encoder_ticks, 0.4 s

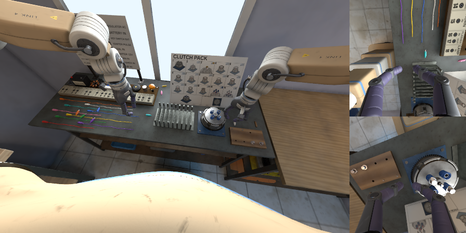R joints 100 22 -122 86 -62 10 85, 434 -234 921, 0 0 -100, 36 93 0, 19, tips 0 -18 146, 0 18 147. L joints 109 33 -114 110 -71 10 -15, 373 249 992, 0 0 -100, 100 0 0, 23, tips 0 20 146, 0 -20 147. Torso joints 571. Base. Head 8 57. Camera 88 10 1427, 53 8 -84, 14 -99 0
3183,2296,656,3024,1348,2165,3017,19,0,-18,146,0,18,147,3287,2425,745,3297,1236,2157,1879,23,0,20,146,0,-20,147,571,0,0,2048,2140,2701

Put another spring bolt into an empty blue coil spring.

3185,2424,604,3127,1395,2107,2450,19,0,-18,146,0,18,147,3286,2425,745,3297,1237,2156,1879,23,0,20,146,0,-20,147,572,0,0,2048,2141,2701
